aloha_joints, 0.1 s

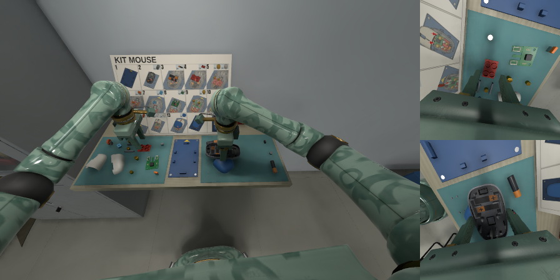R joints 66 22 -61 102 116 -141 40, 469 -89 51, -1 0 -100, 99 -16 -1, 69. L joints 61 31 -44 89 110 -141 -3, 545 233 48, -1 0 -100, -100 9 1, 42. Torso joints 279. Base. Head -6 51. Camera 166 -8 486, 63 -7 -77, -11 -99 0
[1.072, 0.545, -0.770, 1.548, 1.914, -2.453, -0.046, 0.38, 1.156, 0.379, -1.068, 1.773, 2.023, -2.454, 0.706, 0.62, 0.279, 0.000, 0.000, 0.000, -0.106, 0.885]

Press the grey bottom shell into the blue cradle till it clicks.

[1.070, 0.544, -0.769, 1.548, 1.912, -2.451, -0.048, 0.38, 1.178, 0.265, -1.096, 1.691, 1.976, -2.439, 0.273, 0.57, 0.279, 0.000, 0.000, 0.000, -0.107, 0.884]
